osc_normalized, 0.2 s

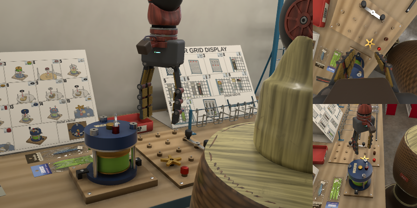R 347 -215 151, 1 1 -100, -99 12 -1, 68. Camera 84 472 385, 36 -89 -28, -93 -38 2

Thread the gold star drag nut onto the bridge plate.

[-0.096, -0.059, -0.247, 0.001, 0.006, 0.591, -0.04]
